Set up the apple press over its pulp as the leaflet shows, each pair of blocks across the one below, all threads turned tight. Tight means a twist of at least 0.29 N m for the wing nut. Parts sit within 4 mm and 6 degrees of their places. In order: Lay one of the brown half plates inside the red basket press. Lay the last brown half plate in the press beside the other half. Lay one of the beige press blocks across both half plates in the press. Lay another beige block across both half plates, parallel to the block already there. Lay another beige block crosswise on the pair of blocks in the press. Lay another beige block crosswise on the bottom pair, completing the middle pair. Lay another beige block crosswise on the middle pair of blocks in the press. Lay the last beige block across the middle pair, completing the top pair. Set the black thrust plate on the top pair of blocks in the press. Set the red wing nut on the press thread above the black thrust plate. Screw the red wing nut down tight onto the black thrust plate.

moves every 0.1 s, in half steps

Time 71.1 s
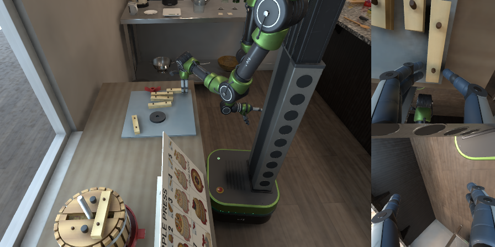C542 R620757552576564508435575512126t500425646i512574647m488574647e585651551 L499701551500600500494500600037t500528645i512474646m488474647e554646466

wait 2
Lt500495500i500504500m500506500
hold
Li500504500
Lt500495500i500504500m500506500
Lt500495500i500504500m500506500
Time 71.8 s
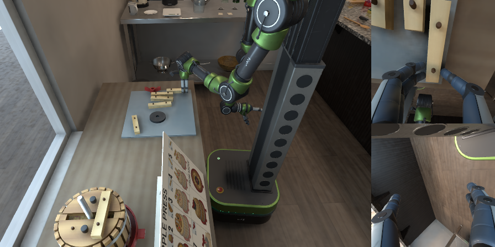C542 R620757552576564508435575512126t500425646i512574647m488574647e585651551 L499701551500600500494500600028t500523645i512477646m488479647e554645466

Li500504500m500506500
Lt500501500i500504500m500501499
Lt500499500i500499500m500503499
Lt500490497i500506498m500509497
Lt500480493i500512496m500515495
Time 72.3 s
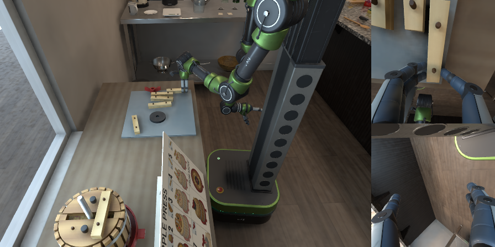C542 R620757552576564508435575512126t500425646i512574647m488574647e585651551 L499701551500600500494500600024t500522646i512480647m488481647e554645466

Lt500475488i500518493m500520492
Lt500477489
L500492500m500521492
L500480500i500518493
L501462498t500479491
